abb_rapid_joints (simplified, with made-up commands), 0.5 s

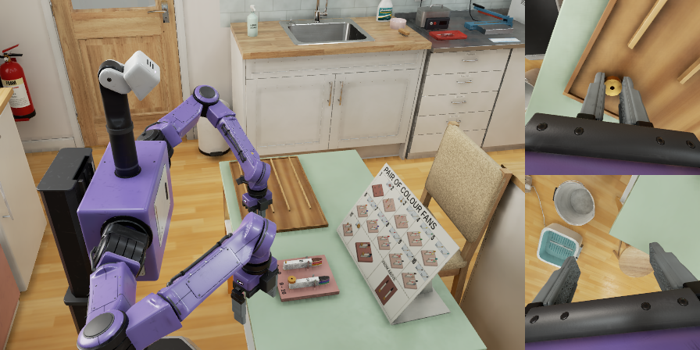R joints 152 78 48 125 -27 -123 129, 383 -316 1052, 0 0 -100, 68 74 0, 94. L joints 116 63 44 125 -72 -76 20, 398 255 823, 0 0 -100, 86 51 0, 22. Torso joints 716. Base. Camera 372 -1056 1910, 3 83 -56, 100 -3 1
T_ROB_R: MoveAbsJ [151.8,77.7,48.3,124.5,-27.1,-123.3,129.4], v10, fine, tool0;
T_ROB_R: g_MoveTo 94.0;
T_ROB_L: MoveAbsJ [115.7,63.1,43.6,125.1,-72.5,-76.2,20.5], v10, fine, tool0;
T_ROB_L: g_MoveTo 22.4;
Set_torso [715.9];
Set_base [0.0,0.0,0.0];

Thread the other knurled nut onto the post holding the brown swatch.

T_ROB_R: MoveAbsJ [151.8,77.8,48.2,124.6,-27.1,-123.3,129.4], v10, fine, tool0;
T_ROB_L: MoveAbsJ [122.3,63.5,43.8,126.8,-65.4,-81.0,27.1], v60, fine, tool0;
T_ROB_L: g_MoveTo 0.2;
Set_base [0.1,-0.1,0.0];
